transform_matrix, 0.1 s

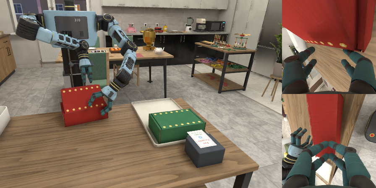R 352 48 977, 54 4 -84, -84 -7 -54, 0, tips 19 -7 130, 19 5 131, -19 6 131, -19 -7 130. L 562 66 894, 6 -70 -71, 14 71 -69, 69, tips 19 42 131, 19 -43 131, -19 -42 131, -19 42 131. Base. Camera 1488 -33 1371, -86 33 -40, 35 94 2
right matrix: 0.081 -0.840 0.536 0.352 -0.997 -0.074 0.035 0.048 0.010 -0.537 -0.844 0.977; gripper: 0.000; thumb: 0.019 -0.007 0.130; index: 0.019 0.005 0.131; middle: -0.019 0.006 0.131; ring: -0.019 -0.007 0.130
left matrix: -0.988 0.142 0.056 0.562 0.062 0.708 -0.703 0.066 -0.139 -0.691 -0.709 0.894; gripper: 0.069; thumb: 0.019 0.042 0.131; index: 0.019 -0.043 0.131; middle: -0.019 -0.042 0.131; ring: -0.019 0.042 0.131
base: 0.000 0.000 0.000

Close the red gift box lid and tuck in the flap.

right matrix: 0.086 -0.860 0.503 0.348 -0.996 -0.079 0.035 0.049 0.009 -0.504 -0.864 0.965; thumb: 0.019 -0.005 0.129; index: 0.019 0.001 0.129; middle: -0.019 0.002 0.129; ring: -0.019 -0.003 0.128
left matrix: -0.949 0.309 0.059 0.551 0.180 0.688 -0.703 0.060 -0.258 -0.656 -0.709 0.899; gripper: 0.068; thumb: 0.019 0.043 0.131; index: 0.019 -0.042 0.131
